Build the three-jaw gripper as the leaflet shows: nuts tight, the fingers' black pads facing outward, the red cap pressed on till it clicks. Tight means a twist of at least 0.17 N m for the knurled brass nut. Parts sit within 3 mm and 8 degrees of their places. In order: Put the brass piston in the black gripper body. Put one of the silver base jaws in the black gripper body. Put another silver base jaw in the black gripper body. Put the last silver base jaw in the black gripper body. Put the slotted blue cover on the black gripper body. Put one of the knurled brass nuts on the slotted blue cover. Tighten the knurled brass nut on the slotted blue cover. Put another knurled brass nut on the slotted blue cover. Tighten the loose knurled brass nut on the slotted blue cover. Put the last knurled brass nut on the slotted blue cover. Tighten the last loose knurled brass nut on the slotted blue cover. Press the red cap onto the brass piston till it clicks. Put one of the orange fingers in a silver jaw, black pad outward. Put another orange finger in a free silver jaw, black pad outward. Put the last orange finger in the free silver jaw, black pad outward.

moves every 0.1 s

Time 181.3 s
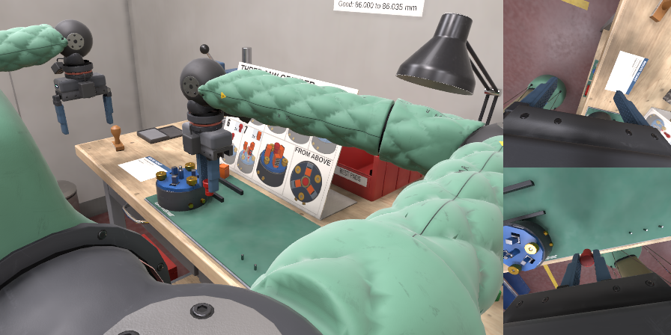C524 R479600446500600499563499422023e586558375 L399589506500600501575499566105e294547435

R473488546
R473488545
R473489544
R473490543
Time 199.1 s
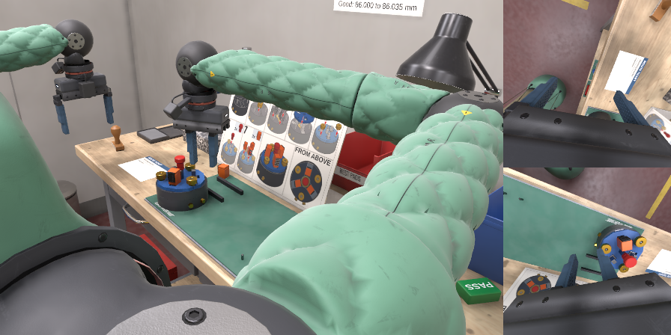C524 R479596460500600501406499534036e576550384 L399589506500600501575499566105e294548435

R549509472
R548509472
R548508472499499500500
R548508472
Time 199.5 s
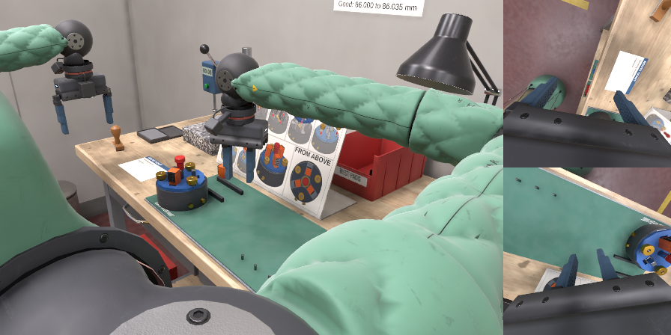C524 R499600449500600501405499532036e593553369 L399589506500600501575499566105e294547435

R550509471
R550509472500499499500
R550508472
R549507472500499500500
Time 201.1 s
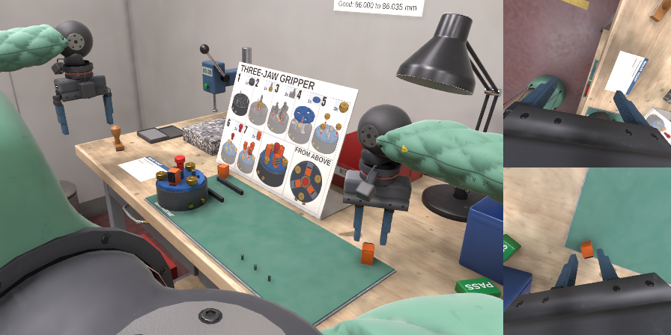C524 R558615416500600500404500529036e626560309 L399589506500600500575499566105e294547435

hold
hold
hold
R500505498
R499512498
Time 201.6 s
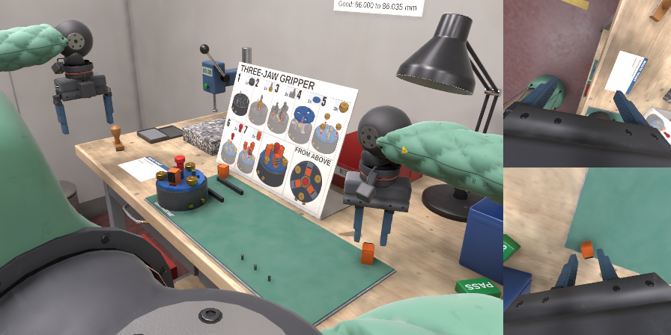C524 R558616416500600500404500529036e626560309 L399589506500600501575499566105e294547435

R499515498
R499513498
R500511498
R500508498
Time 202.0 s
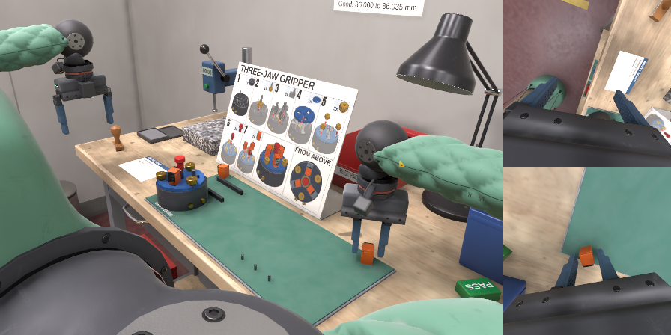C524 R558622416500600500404500529036e625563309 L399589506500600500575499566105e294547435

R500503499
R500500499
hold
R501499498500500501464
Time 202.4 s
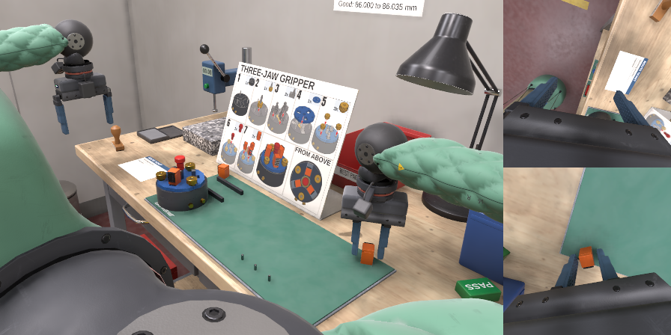C524 R558623416500600500404500529036e625564309 L399589506500600501575499566105e294547435

hold
hold
hold
R499493499
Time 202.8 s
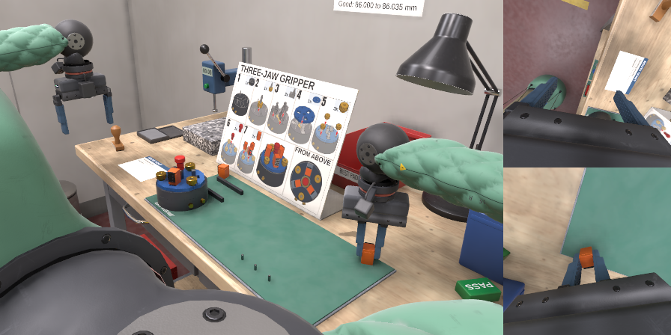C524 R558623416500600500404500529021e625564309 L399589506500600501575499566105e294547435

R499482499
R492473505500503500500
R478470514500507500500
R465474523500510500500
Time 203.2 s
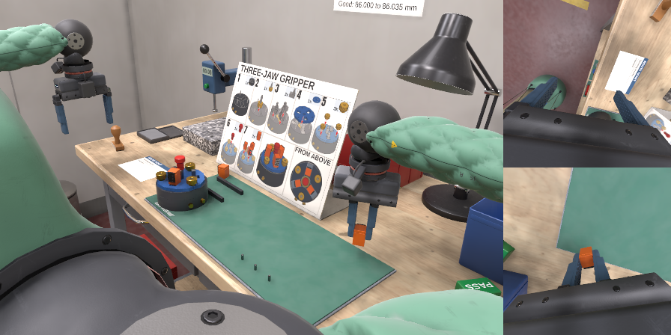C524 R552613420499600500406500535021e624561314 L399589506500600501575499566105e294547435

R458479528500512499500
R455484530500514500500e479493553
R455486529501515500500e477495551
R455485530501516500500e473495553
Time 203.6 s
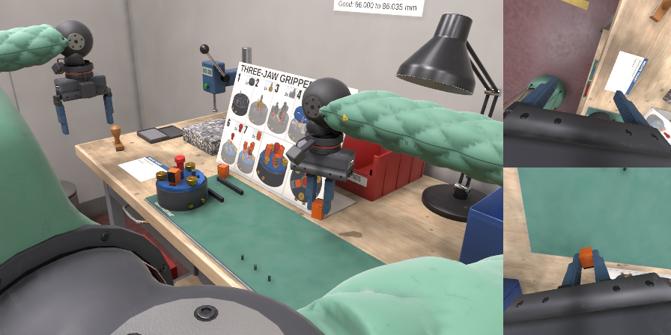C524 R533606433500600500416500554021e616557334 L399589506500600500575499566105e294547435

R455485529501517500500
R454486530501518500500
R455486530501518500500
R454486530500518501500
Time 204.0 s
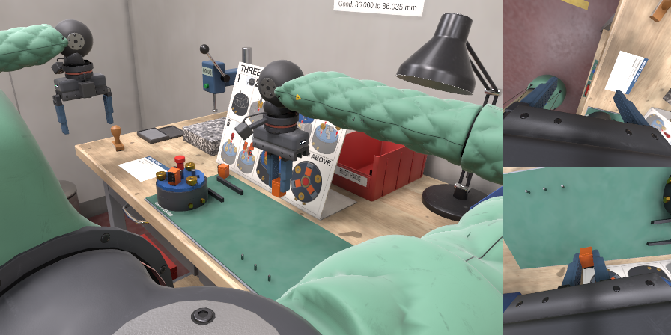C524 R515601447500600500432500574021e605555354 L399589506500600500575499566105e294547435

R455486529500518501500
R455486529501518500500
R454485530501518500500
R456486529501516500500
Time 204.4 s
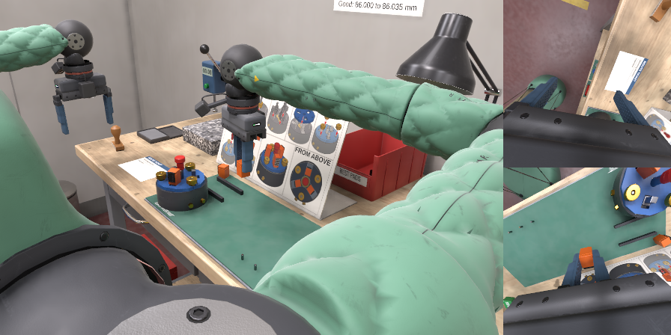C524 R496596460500600500454500589021e590552371 L399589506500600500575499566105e294547435

R454486530501516500500
R455486530501515500500
R455486530501514500500
R457492528501513500500
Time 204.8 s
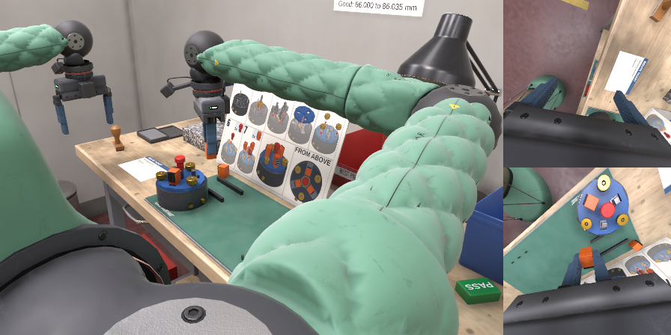C524 R477591473500600500473500596021e572548386 L399589506500600500575499566105e294547435

R459501526501512500500
R470513519501508500500
R485523509
R498525501
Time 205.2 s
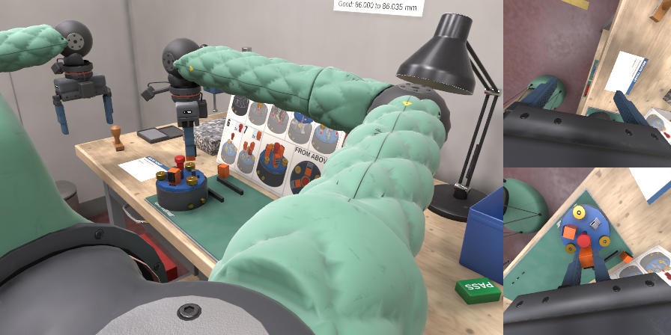C524 R467598480501600500483500599021e560550394 L399589506500600500575499566105e294547435

R502520498500500501500
R501510498
hold
hold
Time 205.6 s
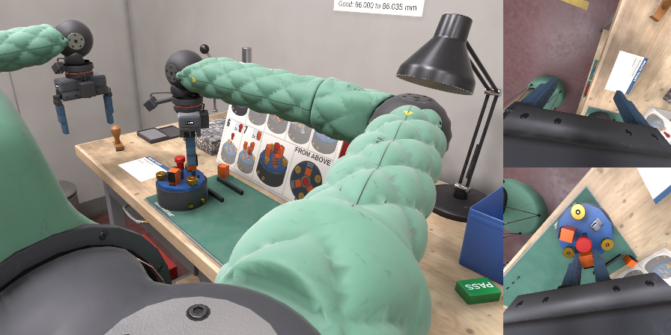C524 R467602480500600500483500599021e560553394 L399589506500600501575499566105e294547435

R500499498
hold
hold
hold
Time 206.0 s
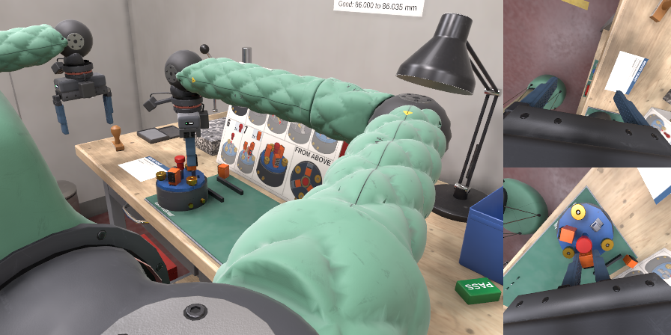C524 R467603480500600500483500599021e560553394 L399589506500600500575499566105e294547435

R501498499
hold
hold
R500498498
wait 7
R499498498
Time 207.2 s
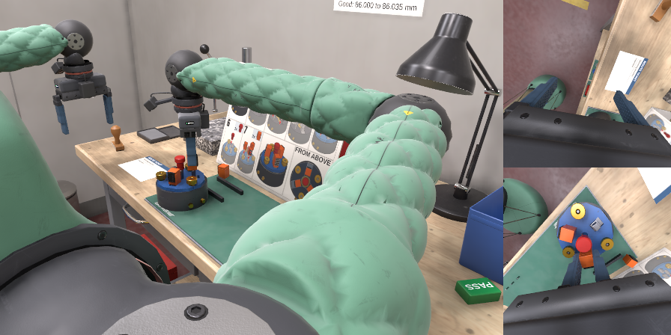C524 R467602480500600500483500599021e560553394 L399589506500600501575499566105e294547435

hold
hold
hold
R501499499
R502500500
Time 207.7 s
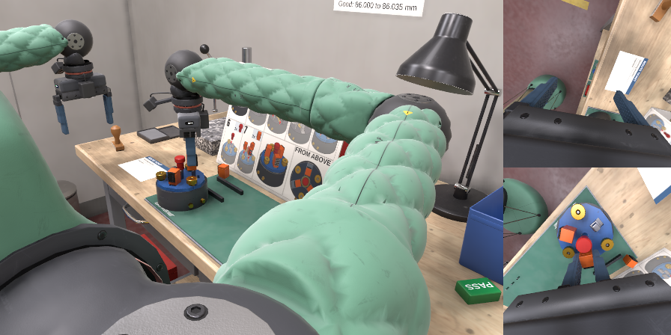C524 R467603480500600500483500599021e560553394 L399589506500600501575499566105e294547435

R502501500
R501501500
R501502499
R500503498
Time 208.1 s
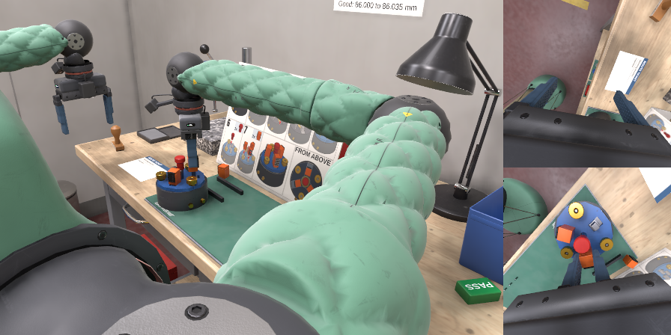C524 R468604481500600500483500599021e560554394 L399589506500600501575499566105e294547435

R500504498
R500503498
R500504499
R500504499
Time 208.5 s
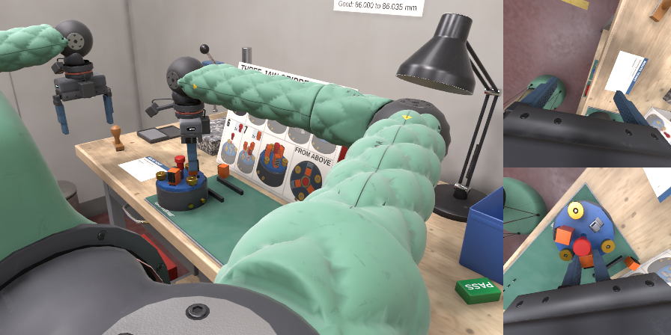C524 R467606481500600500483500599021e560555394 L399589506500600501575499566105e294547435

R500503498
R500502498
R500501498
R500500499
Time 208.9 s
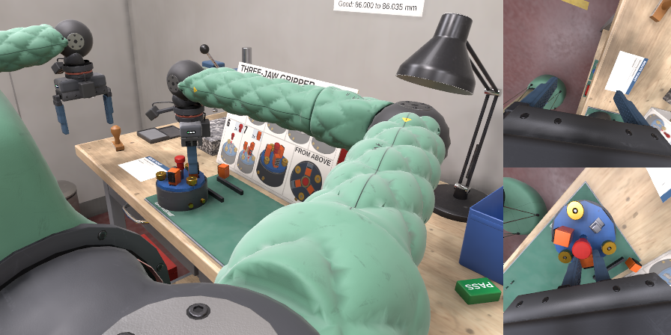C524 R467608481500600500483500599021e560556394 L399589506500600501575499566105e294547435

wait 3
R500498498500500500514
R500498498500500500509
hold
hold
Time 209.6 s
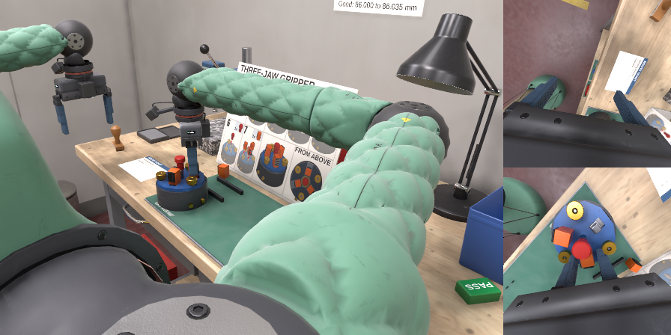C524 R467608481500600500483500599032e560556394 L399589506500600501575499566105e294547435

R500493498
R500483498
R502471502501502500506
R505463507501505500500
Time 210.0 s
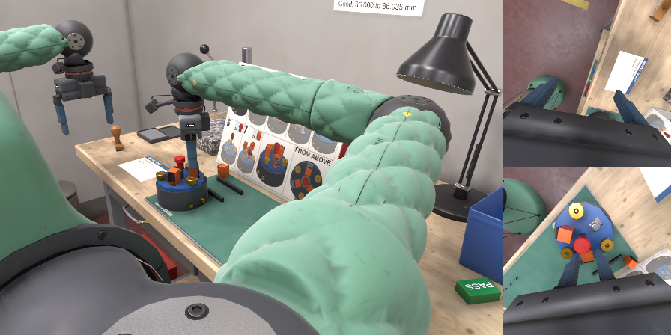C524 R468602481500600500484500599030e560553394 L399589506500600500575499566105e294547435

R511470519500512500500
R519488533500521500500
R524507543500528500500
R526515546500532500500
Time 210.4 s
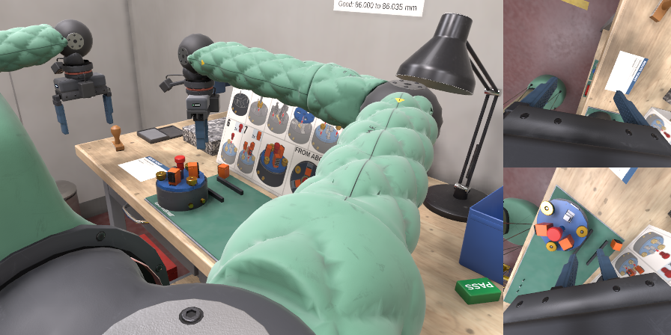C524 R474596493500600500510500599036e556549396 L399589506500600501575499566105e294547435

R524520544500532500500
R521523538501529499500
R516525527501521499500
R509528513501512499500
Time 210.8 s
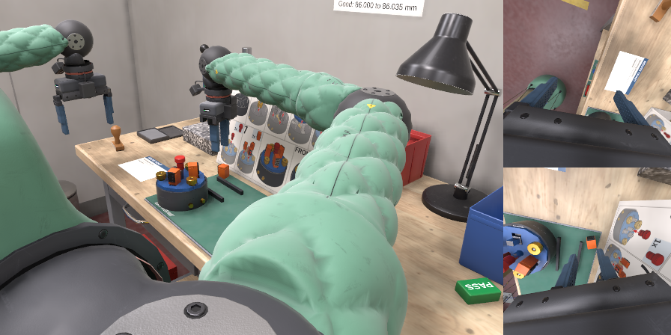C524 R483606510500600499548501587036e547553400 L399589506500600500575499566105e294547435

R503525503501505500500
R501517499
R501509499
R500504498
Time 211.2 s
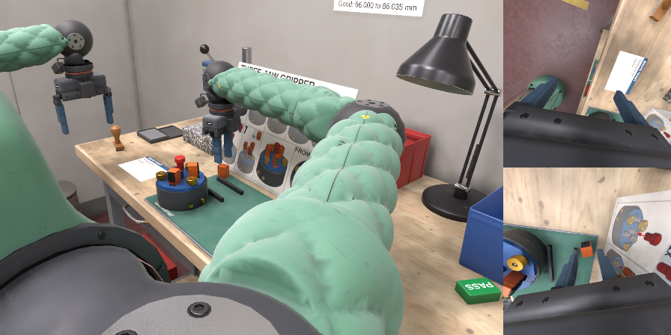C524 R484614511500600500552500585036e547557400 L399589506500600501575499566105e294547435

R500501498
hold
hold
hold
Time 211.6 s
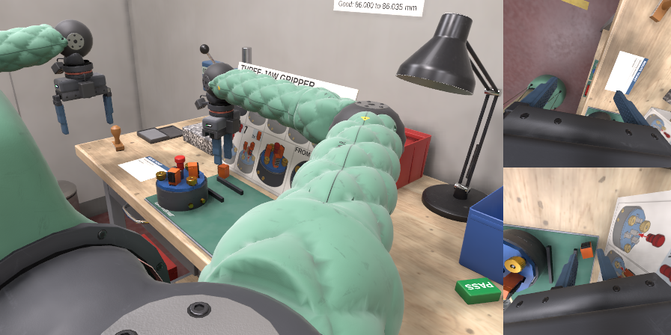C524 R484615511500600500552500585036e547557400 L399589506500600501575499566105e294547435

R500505498
R500511498
R501514498
R501513498
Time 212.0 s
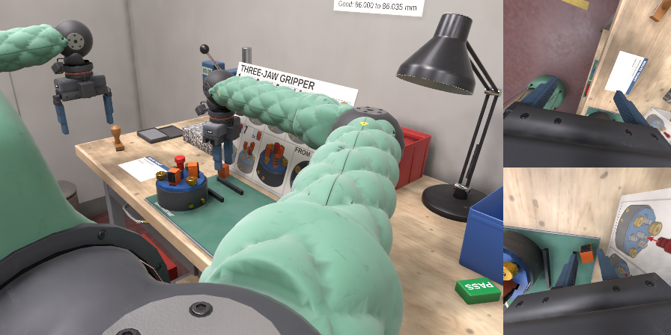C524 R484619511500600500552500585036e547560400 L399589506500600501575499566105e294547435

R500510498
R500506498
R500502499
hold
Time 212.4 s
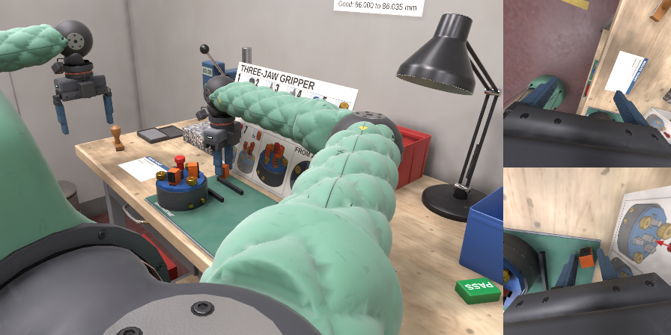C524 R484623511500600500552500585036e546561400 L399589506500600501575499566105e294547435

hold
R500498498500500500464
hold
hold
hold
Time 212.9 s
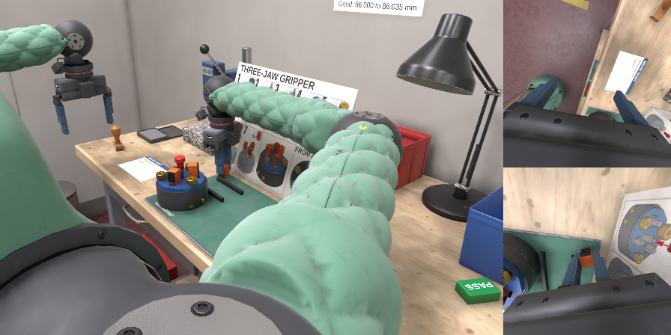C524 R484623511500600500552500585021e546561400 L399589506500600501575499566105e294547435

hold
hold
R500496498
R500487498
R501475498
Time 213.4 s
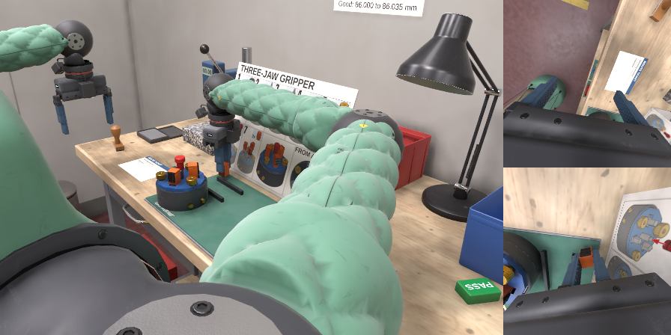C524 R484620511500600500552500585021e546561400 L399589506500600500575499566105e294547435

R501461498e492487503
R499451497e491481504
R490451489500503500500e491481505
R479456480500507500500
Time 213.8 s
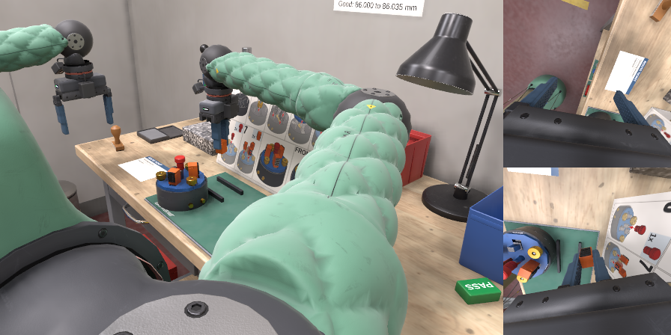C524 R481602509500600500555500584021e548552400 L399589506500600501575499566105e294547435

R469466471500511500500
R463474465500513500500
R461481462500513500500
R460485461500513500500
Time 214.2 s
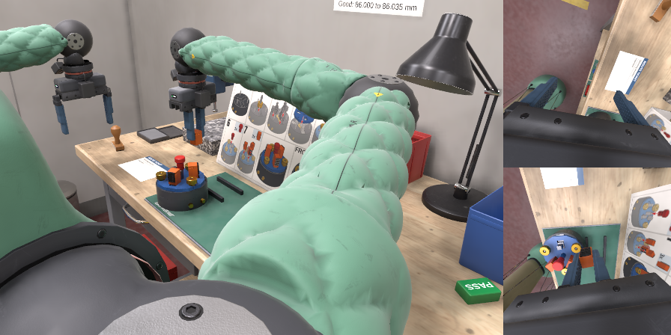C524 R466592495501600501569499573021e550547399 L399589506500600501575499566105e294547435

R463494464499512500500
R467504468499510500500
R480517480499506501500
R492525491
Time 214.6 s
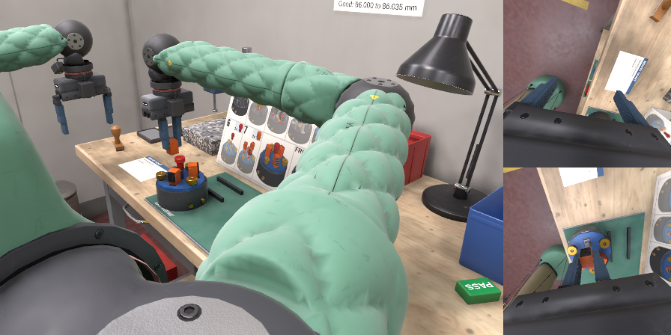C524 R455596485500600500577500564021e549549399 L399589506500600501575499566105e294547435

R500524498
R501516499
R500506498
hold
